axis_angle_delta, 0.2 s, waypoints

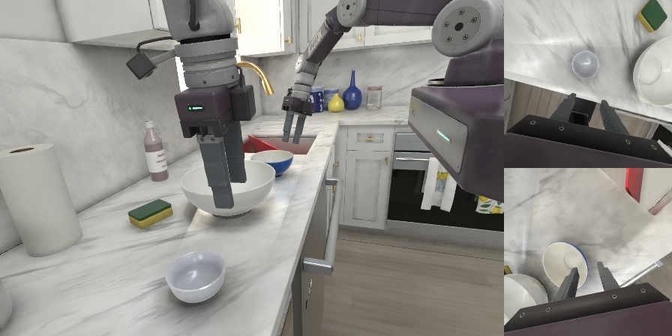R 478 -444 109, 19 26 -95, -54 -78 -32, 42. L 426 174 197, 1 -14 -99, 10 -99 14, 55. Camera 266 491 347, 35 -88 -33, -94 -34 -8

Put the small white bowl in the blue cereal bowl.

right position: 0.2 0.2 -0.8
left position: 0.0 0.0 0.0
